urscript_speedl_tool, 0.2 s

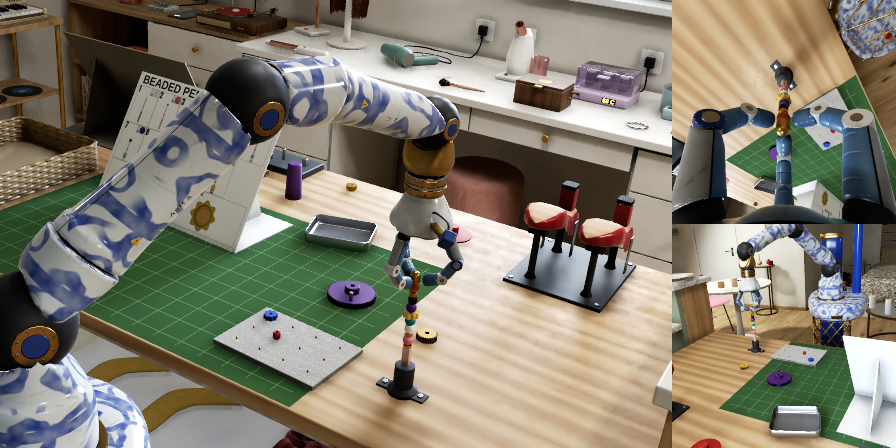R 159 620 1159, 0 100 1, -98 0 22, 23, tips 0 -20 132, 17 9 132, -16 10 132. Camera 815, 3 42 91, 100 -7 0

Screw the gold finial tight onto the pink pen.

speedl(in_tool([0.003, -0.002, -0.002, 0.03, 0.03, -1.87]), a=5)
rq_move(221)
set_thumb([0.000, 0.016, 0.000])
set_index([-0.007, -0.009, 0.000])
set_middle([0.011, -0.006, -0.001])
